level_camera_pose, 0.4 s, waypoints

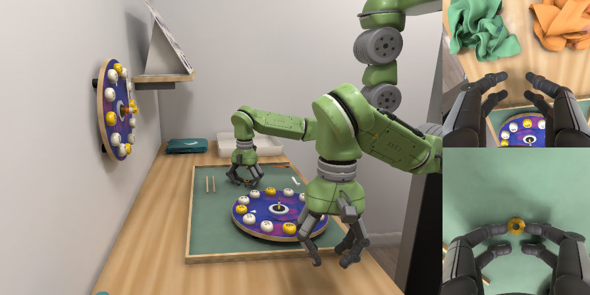R 76 459 1020, 0 100 0, 88 0 -48, 22, tips 18 -19 129, 18 19 129, -18 15 127, -18 -15 127. L 184 340 457, 0 100 0, -99 0 12, 29, tips 19 23 147, 18 -23 146, -18 -23 146, -18 22 146. Base. Camera 463, -1 29 96, 100 2 0
R519615505500600500588500452022t500500500i500500500m500500500r500500500 L546585364500600500401500512029t500500500i500500500m500500500r500500500 B500500500

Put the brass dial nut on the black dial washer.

R519614504500600500588500453007t500503499i500496500m500500501r500500501 Lt500499500
